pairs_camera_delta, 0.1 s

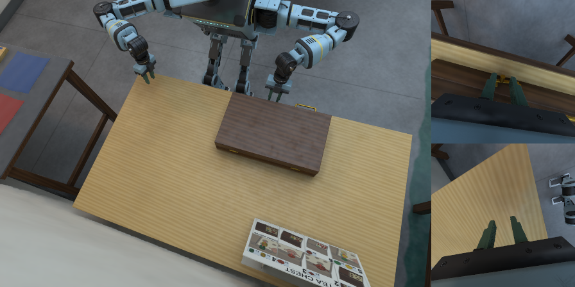R -337 -332 1386, 5 51 86, 50 -76 42, 32. L 279 -211 1311, -10 63 77, 94 31 -13, 28. Base. Camera 1222, -11 -35 -93

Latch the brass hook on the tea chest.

R: position x=+0 y=+0 z=+0 | L: position x=-1 y=+3 z=+4 rotation rx=-0.9 ry=+0.4 rz=-0.1 | base forward=+0 left=+0 turn_left=+0.0
